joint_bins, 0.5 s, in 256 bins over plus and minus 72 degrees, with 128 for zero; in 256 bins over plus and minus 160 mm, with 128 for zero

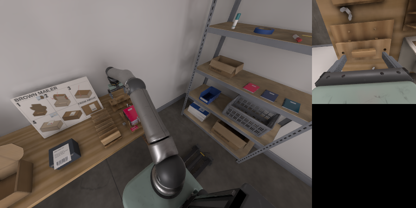R joints 14 63 24 47 -23 71 4, 754 -57 880, 5 0 -100, 0 100 0, 110. Torso joints 478. Base. Camera -4 102 1490, 55 -42 -72, -60 -80 0

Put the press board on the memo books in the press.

128 131 127 130 128 123 128 129 128 128 128 128
